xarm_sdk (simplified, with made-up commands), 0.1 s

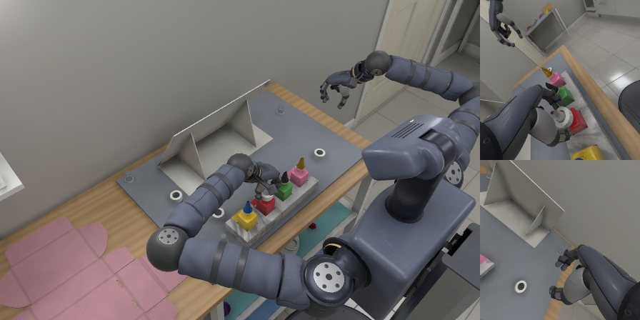R 490 -351 1113, 1 0 -100, 100 10 1, 40, tips 14 19 124, 24 74 125, 6 74 125, -10 40 66, -21 39 59. L 425 20 991, 0 0 -100, -6 100 0, 46, tips 15 -16 124, 24 -77 125, 6 -76 125, -10 -41 61, -22 -40 54. Base. Camera -85 600 1985, 50 -45 -74, -67 -74 1
right.set_servo_cartesian([489.5, -350.7, 1112.7, 179.7, -0.1, 95.7])
right.set_gripper_position(351)
right.move_thumb(14.5, 19.4, 124.5)
right.move_index(23.7, 74.0, 125.4)
right.move_middle(6.1, 74.2, 125.0)
right.move_ring(-10.0, 40.1, 66.3)
right.move_little(-21.1, 38.9, 59.4)
left.set_servo_cartesian([424.8, 19.6, 991.1, -179.8, -0.2, -176.6])
left.set_gripper_position(408)
left.move_thumb(15.2, -15.9, 124.1)
left.move_index(23.7, -77.5, 125.5)
left.move_middle(6.3, -76.4, 125.1)
left.move_ring(-9.8, -40.8, 60.6)
left.move_little(-21.6, -40.1, 54.3)
base.move(0.0, 0.0, 0.0)

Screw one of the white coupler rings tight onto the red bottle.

right.set_servo_cartesian([489.8, -351.1, 1112.2, 179.7, 0.0, 95.7])
right.set_gripper_position(348)
right.move_thumb(14.6, 19.4, 124.5)
right.move_index(23.7, 74.1, 125.4)
right.move_middle(6.1, 74.3, 124.9)
right.move_little(-20.7, 38.9, 59.6)
left.set_servo_cartesian([424.3, 18.7, 992.0, -179.8, -0.2, -159.6])
left.set_gripper_position(414)
left.move_thumb(15.4, -15.3, 124.1)
left.move_index(23.7, -77.6, 125.5)
left.move_middle(6.3, -77.1, 125.1)
left.move_ring(-9.9, -40.4, 63.7)
left.move_little(-21.9, -40.0, 55.5)
